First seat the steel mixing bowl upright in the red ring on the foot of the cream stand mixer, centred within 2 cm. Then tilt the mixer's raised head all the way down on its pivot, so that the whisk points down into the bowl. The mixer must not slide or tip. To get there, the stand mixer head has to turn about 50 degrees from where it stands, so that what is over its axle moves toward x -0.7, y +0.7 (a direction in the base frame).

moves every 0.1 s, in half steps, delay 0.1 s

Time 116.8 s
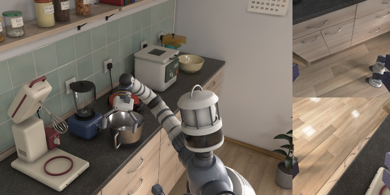C529 R478695532490573433405474486120e517700606 L510695414460578548579503561120e575699368

hold
R501502506500504500500
R503504516500510498493
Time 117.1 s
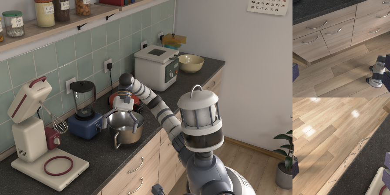C529 R478695532490573433405474486120e517700606 L510695414460578548579503561120e575699368

R504508532497520494500
R506512548497528492494
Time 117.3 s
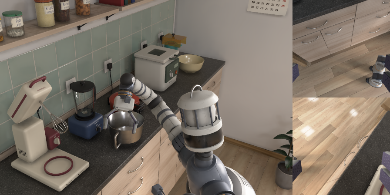C529 R478696534488573433404474490113e517701607 L510695414460578548579503561120e575699368

R506514560495536493500
R507516564496538490495
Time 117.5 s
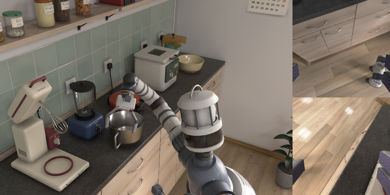C529 R478697539482572433403477500109e520704609 L510695414460578548579503561120e575699368

R507518566496540490500
R507516566496540490495
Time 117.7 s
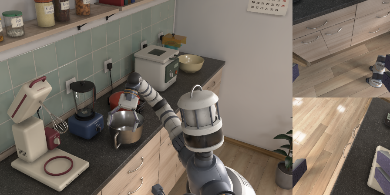C529 R479699545476572435403480514103e524708612 L510695414460578548579503561120e575699368

R508518568496542490500
R508516568496542489496
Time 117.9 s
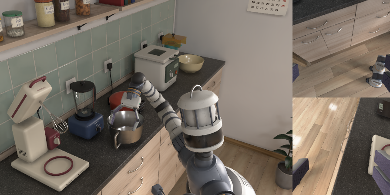C529 R480700552469571437405483528098e528712614 L510695414460578548579503561120e575699368

R508518568496540489500
R510516567496540490495e538526510 Le500500502
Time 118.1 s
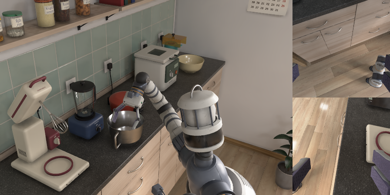C529 R481702558463571441410487541094e531716615 L510695414460578548579503561120e575699368

R510518567496540490500e540524507
R507518566498540490495e538520506
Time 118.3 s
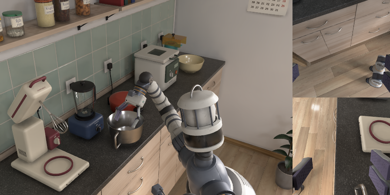C529 R482704565457572445416490553089e535719616 L510695414460578548579503561120e575699368

R507518566496540489500e529520503
R507516566496540489495e527520503
